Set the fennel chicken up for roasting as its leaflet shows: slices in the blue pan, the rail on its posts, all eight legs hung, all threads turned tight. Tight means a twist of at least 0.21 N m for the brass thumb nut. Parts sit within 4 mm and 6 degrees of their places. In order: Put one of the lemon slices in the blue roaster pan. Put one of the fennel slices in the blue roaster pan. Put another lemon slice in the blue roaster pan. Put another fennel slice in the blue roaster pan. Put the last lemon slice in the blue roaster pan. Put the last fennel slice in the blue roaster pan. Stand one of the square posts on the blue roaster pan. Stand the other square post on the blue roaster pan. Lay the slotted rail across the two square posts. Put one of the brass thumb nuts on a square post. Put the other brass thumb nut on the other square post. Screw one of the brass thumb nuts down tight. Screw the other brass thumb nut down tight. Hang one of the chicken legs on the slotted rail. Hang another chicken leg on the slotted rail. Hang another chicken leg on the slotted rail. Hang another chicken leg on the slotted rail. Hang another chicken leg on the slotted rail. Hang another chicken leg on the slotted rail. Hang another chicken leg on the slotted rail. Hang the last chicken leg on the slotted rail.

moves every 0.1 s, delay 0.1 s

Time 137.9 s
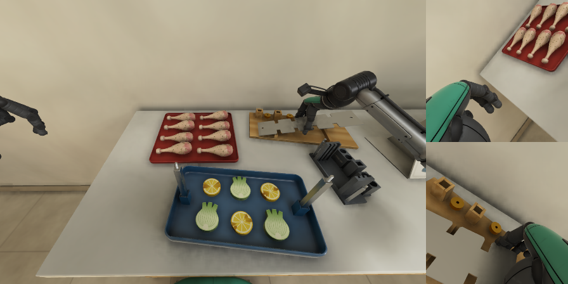C545 R587589364500600500512500599079t516501625i521596627m503595626r488595621l472596606e612562262 L401557304500600500466500406064t515493624i524414626m506414626r490460566l479461559e378522200 E500534

R479448482
R476451478500499500500
R473454475
R473457475500499500500
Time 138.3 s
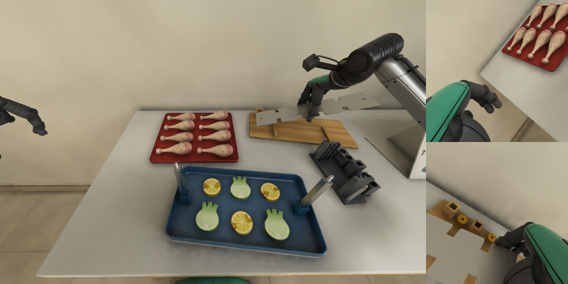C545 R578569357500600501512499599079t516501625i521596627m503595626r487594622l472596606e613557264 L401557304500600500466500406064t515493624i524414626m506414626r490460566l479461559e378522200 E500534

R477466479t500539496
R483475485
R491486492
R497494497
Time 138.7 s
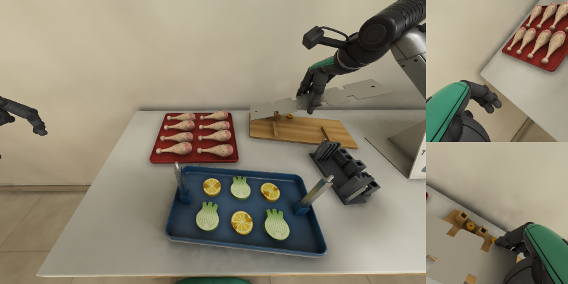C545 R570557349500600501511499599079t516501625i521596627m503595626r487594622l472596606e612554267 L401557304500600500466500406064t515493624i524414626m506414626r490460566l479461559e378522200 E500534

hold
hold
hold
Rt499539496m502491499l500499501 B497504500
B492510500
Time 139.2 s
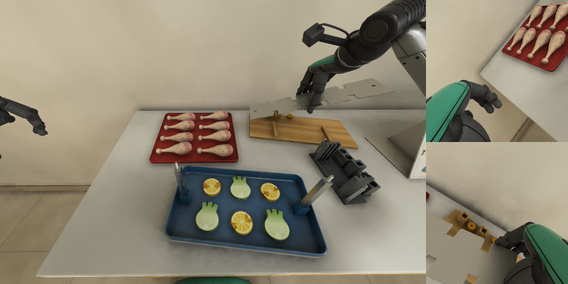C545 R570557349500600500511500599079t516501625i521596627m503595626r487594622l472596606e612554268 L401557304500600500466500406064t515493624i524414626m506414626r490460566l479461559e378522200 E500534

B486517500
B480523500
B475529500
B472533500
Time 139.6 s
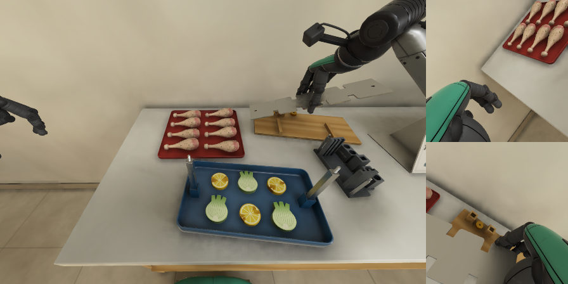C545 R570557349499600500511500599079t515501625i521596627m504595626r487595622l472596607e611554267 L401557304500600500466500406064t515493624i524414626m506414626r490460566l479461559e378522199 E500534

B469537500
B467539500
B466540500
B466539501
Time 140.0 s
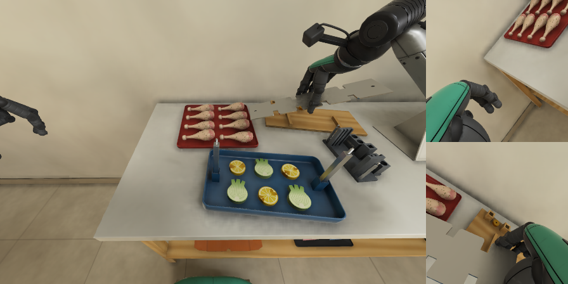C545 R570557349500600500511500599079t515501625i521596627m504595626r487595622l472596607e614554269 L401557304500600500466500406064t515493624i524414626m506414626r490460566l479461559e380522201 E500534

B468538501
B471534500
B475530500
B479524500
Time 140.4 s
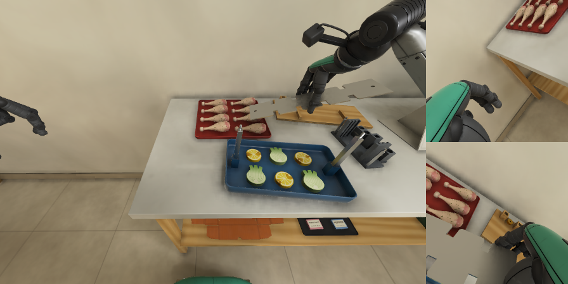C545 R570557349500600501511499599079t515501625i521596627m504595626r487595622l472596607e614554269 L401557304500600500466500406064t515493624i524414626m506414626r490460566l479461559e380522201 E500534

B485517500
B491510500
R502499501
hold
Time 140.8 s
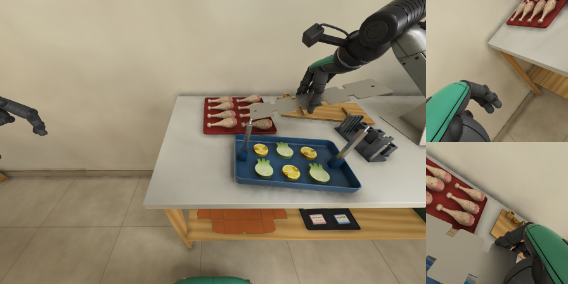C545 R570557349500600501511499599079t515501625i521596627m504595626r487595622l472596607e612554268 L401557304500600500466500406064t515493624i524414626m506414626r490460566l479461559e379522200 E500534

hold
hold
hold
hold
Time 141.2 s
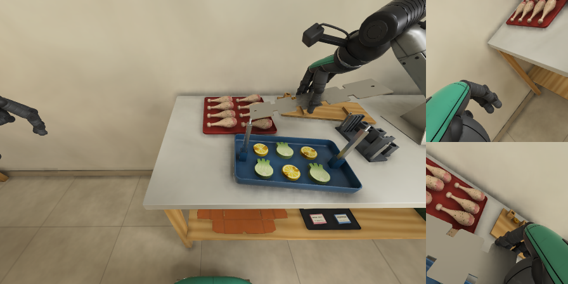C545 R570557349500600500511500599079t515501625i521596627m504595626r487595622l472596607e611554268 L401557304500600500466500406064t515493624i524414626m506414626r490460566l479461559e378522200 E500534

hold
Rt501539497i499485502r500495500l499499500
hold
hold
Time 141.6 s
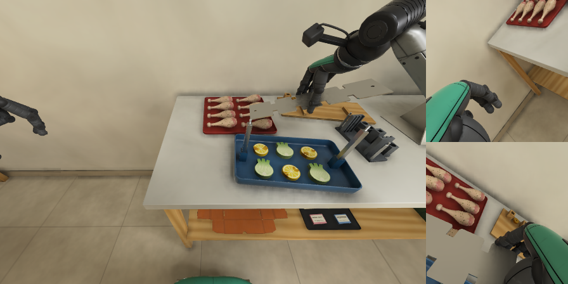C545 R570557349500600500511500599080t515501625i521596627m504595626r487595622l472596606e611554268 L401557304500600500466500406064t515493624i524414626m506414626r490460566l479461559e378522200 E500534

R497497488
R494497477
R490498463
R488500455
